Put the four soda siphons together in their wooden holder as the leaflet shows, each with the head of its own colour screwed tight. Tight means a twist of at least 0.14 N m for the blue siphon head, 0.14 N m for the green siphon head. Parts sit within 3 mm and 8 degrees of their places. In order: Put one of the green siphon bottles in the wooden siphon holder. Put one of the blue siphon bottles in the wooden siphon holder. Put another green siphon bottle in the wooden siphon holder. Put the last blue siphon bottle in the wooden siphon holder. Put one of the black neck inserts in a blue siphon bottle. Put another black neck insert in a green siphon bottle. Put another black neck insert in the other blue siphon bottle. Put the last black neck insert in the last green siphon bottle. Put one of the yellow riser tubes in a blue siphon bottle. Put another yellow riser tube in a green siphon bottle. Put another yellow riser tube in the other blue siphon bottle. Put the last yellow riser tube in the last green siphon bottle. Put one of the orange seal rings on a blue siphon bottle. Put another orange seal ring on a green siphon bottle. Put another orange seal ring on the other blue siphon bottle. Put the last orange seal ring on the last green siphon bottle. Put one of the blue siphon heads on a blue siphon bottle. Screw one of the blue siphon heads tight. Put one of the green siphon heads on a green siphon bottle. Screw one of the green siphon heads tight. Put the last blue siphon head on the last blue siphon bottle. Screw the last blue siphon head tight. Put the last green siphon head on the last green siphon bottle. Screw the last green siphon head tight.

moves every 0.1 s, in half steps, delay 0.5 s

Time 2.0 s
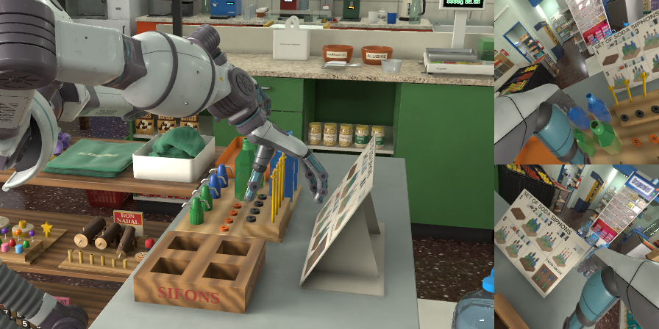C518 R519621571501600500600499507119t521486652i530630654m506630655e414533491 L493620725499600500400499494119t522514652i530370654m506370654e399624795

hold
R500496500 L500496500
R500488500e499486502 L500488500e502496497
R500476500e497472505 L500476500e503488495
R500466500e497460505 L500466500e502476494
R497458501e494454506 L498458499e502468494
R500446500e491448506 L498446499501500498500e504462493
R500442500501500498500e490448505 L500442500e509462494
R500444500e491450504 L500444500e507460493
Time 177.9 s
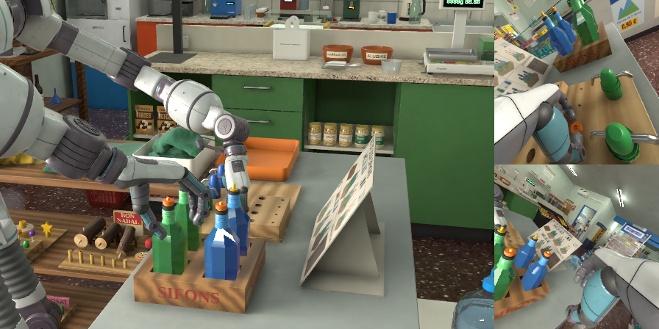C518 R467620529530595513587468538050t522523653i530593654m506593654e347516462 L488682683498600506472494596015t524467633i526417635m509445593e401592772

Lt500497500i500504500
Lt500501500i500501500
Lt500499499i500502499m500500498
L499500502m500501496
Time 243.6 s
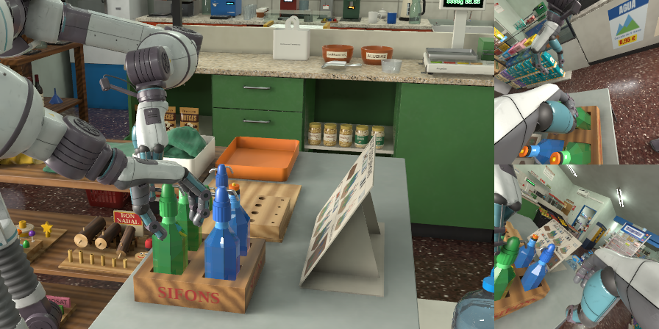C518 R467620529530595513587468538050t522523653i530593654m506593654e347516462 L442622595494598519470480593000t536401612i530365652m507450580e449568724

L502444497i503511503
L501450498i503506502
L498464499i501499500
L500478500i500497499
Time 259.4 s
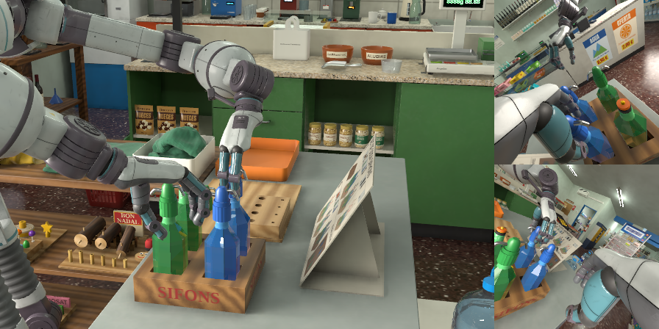C518 R467620529530595513587468538050t522523653i530593654m506593654e347516462 L490627602498600499515501599054t521479653i534405655m509405655e447571727

L488456511516466501500
L475470524517464499500
L466488535516466501500
L464498538514470500500
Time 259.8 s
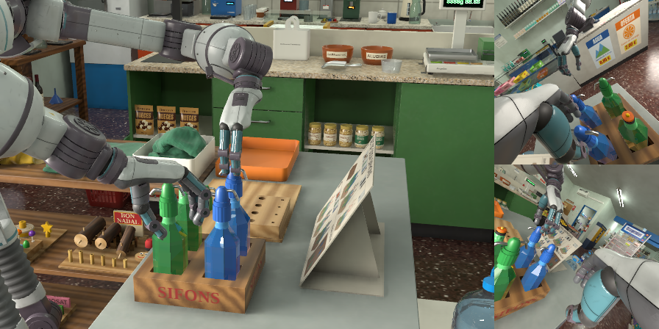C518 R467620529530595513587468538050t522523653i530593654m506593654e347516462 L490614601498600501510499599054t521479653i534405655m509405655e449563728

L471498534512474500500
L478500524509482501500
L488500516506488502500
L494500506
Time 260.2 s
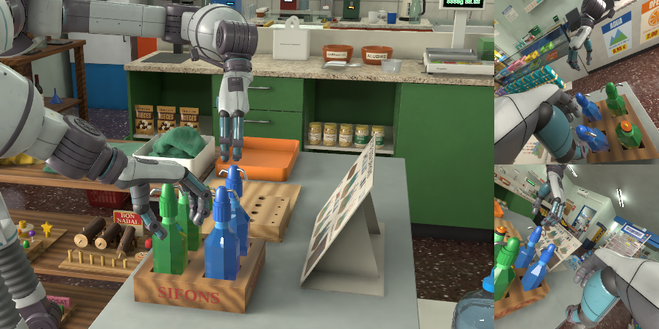C518 R467620529530595513587468538050t522523653i530593654m506593654e347516462 L486607605496599513486487598054t521479653i534405655m509405655e449551730

hold
hold
hold
Lt500489500i496490500m497508500
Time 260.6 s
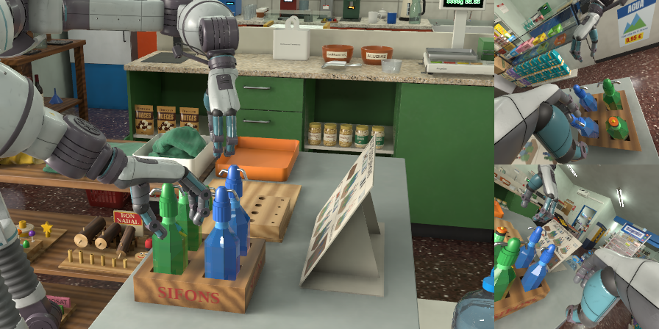C518 R467620529530595513587468538050t522523653i530593654m506593654e347516462 L480607612493598519470480593054t521479653i534405655m509405655e448546736

Lt498483501i496484500m496509502
Lt502469493i497490500m498517494
Lt505465488i499495501m501517494
Lt507467485i500497501m502517493
Lt507470481i500496501m501516492
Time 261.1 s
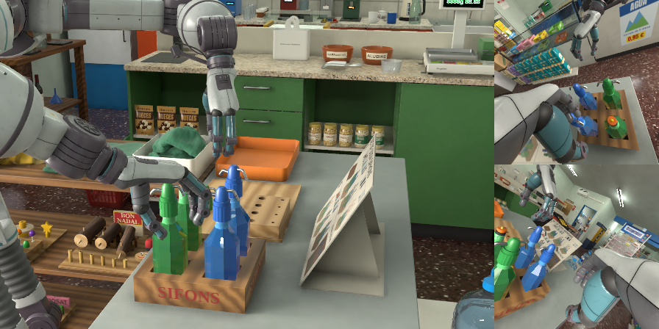C518 R467620529530595513587468538050t522523653i530593654m506593654e347516462 L480607613492598520469479593054t521479653i534405655m509405655e447546736

Lt507473478i500495500m500515491
Lt506478480i500494500m500514490
Lt504483484i500494500m500513489
Lt503487488i500494499m500512488
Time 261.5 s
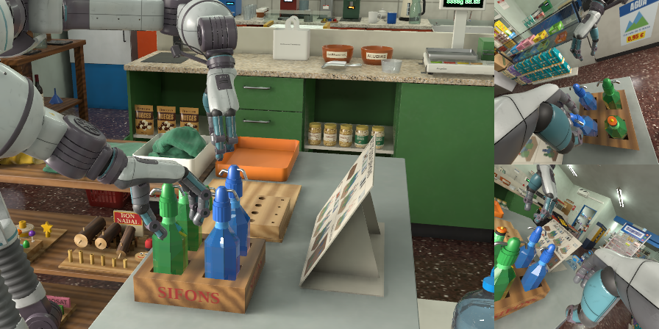C518 R467620529530595513587468538050t522523653i530593654m506593654e347516462 L480607613492598520469479593020t523447648i530391655m506423650e447546736

Lt502492495i500493499m500511488
Lt502494493i500495499m501510487
L500504500t501495492i500496499m501509487
L499520502501500498500t501496492i500498499m500508486e499502502
